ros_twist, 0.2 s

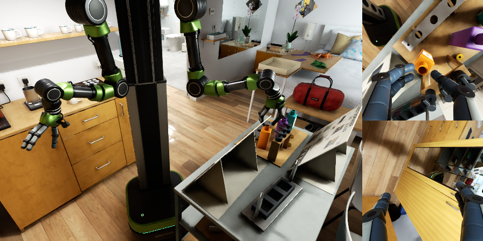R 302 -482 198, 45 -45 -77, 74 -29 61, 126, tips 0 -75 146, 12 74 147, -12 74 147. L 362 555 167, -2 -5 -100, 30 95 -6, 32, tips 0 25 146, 12 -24 147, -12 -24 147. Base. Camera 1115 -113 744, -82 23 -53, 27 96 0

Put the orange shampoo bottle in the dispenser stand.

right_twist: {linear: {x: 0.000, y: 0.000, z: 0.000}, angular: {x: 0.00, y: 0.00, z: 0.00}}
right_gripper: {position: 0.126}
right_thumb: {thumb_x: 0.000, thumb_y: 0.000, thumb_z: 0.000}
right_index: {index_x: 0.000, index_y: 0.000, index_z: 0.000}
right_middle: {middle_x: 0.000, middle_y: 0.000, middle_z: 0.000}
left_twist: {linear: {x: 0.002, y: 0.002, z: -0.058}, angular: {x: 0.00, y: 0.00, z: 0.00}}
left_gripper: {position: 0.022}
left_thumb: {thumb_x: 0.000, thumb_y: 0.004, thumb_z: -0.005}
left_index: {index_x: 0.000, index_y: -0.010, index_z: -0.002}
left_middle: {middle_x: 0.000, middle_y: -0.010, middle_z: -0.002}
cmd_vel: {linear: {x: 0.000, y: 0.000}, angular: {z: 0.00}}
